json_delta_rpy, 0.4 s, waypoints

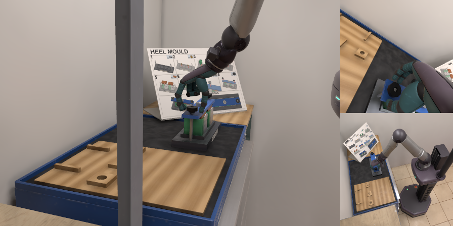R 510 -170 129, 0 0 -100, 99 -14 0, 45, tips 15 17 124, 24 76 126, 6 77 126, -10 41 63, -22 39 57. Base. Camera 253 762 357, 32 -91 -25, -94 -34 3

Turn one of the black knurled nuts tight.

{"arm": {"position": {"x": -0.7, "y": 0.0, "z": 25.1}, "grip": 0.46, "thumb": {"thumb_x": 0.2, "thumb_y": 0.3, "thumb_z": 0.0}, "index": {"index_x": 0.0, "index_y": 0.9, "index_z": 0.0}, "middle": {"middle_x": 0.0, "middle_y": -0.1, "middle_z": 0.0}, "ring": {"ring_x": 0.0, "ring_y": 0.0, "ring_z": 2.0}, "little": {"little_x": 1.1, "little_y": -0.2, "little_z": 2.8}}, "base": {"forward": 0.0, "left": 0.1, "turn_left": 0.0}}
